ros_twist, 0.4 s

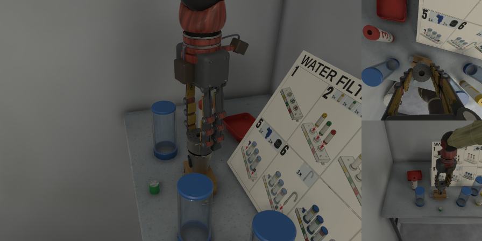R 709 141 132, 1 0 -100, -4 -100 0, 52. Camera 397 -246 474, 48 70 -53, 82 -57 -1

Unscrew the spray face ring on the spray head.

twist: {linear: {x: -0.002, y: 0.000, z: 0.002}, angular: {x: 0.00, y: 0.01, z: 0.00}}
gripper: {position: 0.063}
